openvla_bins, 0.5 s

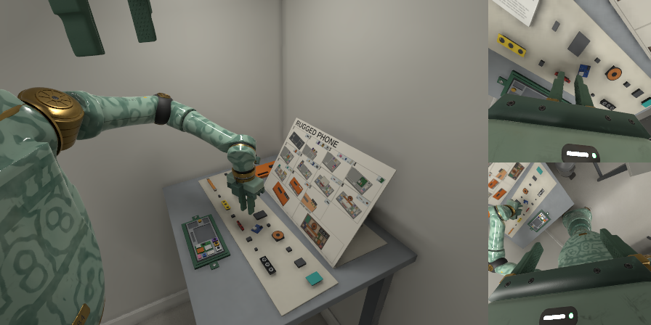R -120 -126 248, 8 86 50, -5 50 -86, 110. L 10 146 809, 8 87 50, 75 28 -60, 21. Base. Camera 603, -8 -86 -50

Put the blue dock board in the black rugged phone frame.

128 128 128 128 128 128 255 141 142 115 127 123 124 48 128 128 128
